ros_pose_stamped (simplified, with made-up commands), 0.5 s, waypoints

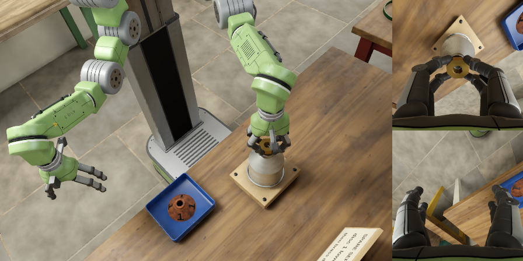R 299 -556 158, 0 0 -100, 59 81 0, 126, tips 18 -74 147, 18 74 147, -18 74 147, -18 -74 147. L 607 -96 190, 0 0 -100, -69 -73 0, 19, tips 19 17 146, 18 -18 145, -18 -18 145, -18 19 146. Base. Camera 889 -471 943, -50 29 -81, 66 74 -14
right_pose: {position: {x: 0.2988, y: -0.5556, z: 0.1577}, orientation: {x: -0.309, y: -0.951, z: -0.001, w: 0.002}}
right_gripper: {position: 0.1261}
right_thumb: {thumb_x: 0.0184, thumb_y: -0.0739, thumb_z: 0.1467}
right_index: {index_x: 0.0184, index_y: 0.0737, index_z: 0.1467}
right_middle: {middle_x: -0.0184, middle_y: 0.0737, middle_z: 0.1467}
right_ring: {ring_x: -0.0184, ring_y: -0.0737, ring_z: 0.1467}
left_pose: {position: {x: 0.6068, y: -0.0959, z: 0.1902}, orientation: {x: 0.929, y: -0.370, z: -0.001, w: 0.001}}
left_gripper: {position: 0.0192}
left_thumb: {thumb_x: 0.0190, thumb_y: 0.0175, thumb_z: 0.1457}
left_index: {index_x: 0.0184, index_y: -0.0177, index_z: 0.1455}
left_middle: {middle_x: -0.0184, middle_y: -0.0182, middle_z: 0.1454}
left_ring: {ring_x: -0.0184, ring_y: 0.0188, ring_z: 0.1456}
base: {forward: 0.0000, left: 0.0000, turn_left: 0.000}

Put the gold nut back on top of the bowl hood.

right_pose: {position: {x: 0.2995, y: -0.5554, z: 0.1578}, orientation: {x: -0.309, y: -0.951, z: -0.001, w: 0.002}}
right_thumb: {thumb_x: 0.0184, thumb_y: -0.0738, thumb_z: 0.1467}
right_ring: {ring_x: -0.0184, ring_y: -0.0736, ring_z: 0.1467}
left_pose: {position: {x: 0.6079, y: -0.0960, z: 0.1951}, orientation: {x: 0.844, y: -0.536, z: 0.000, w: 0.000}}
left_gripper: {position: 0.0042}
left_thumb: {thumb_x: 0.0174, thumb_y: -0.0029, thumb_z: 0.1367}
left_index: {index_x: 0.0214, index_y: 0.0132, index_z: 0.1304}
left_middle: {middle_x: -0.0154, middle_y: 0.0118, middle_z: 0.1314}
left_ring: {ring_x: -0.0164, ring_y: -0.0121, ring_z: 0.1297}
base: {forward: -0.0001, left: -0.0004, turn_left: 0.000}
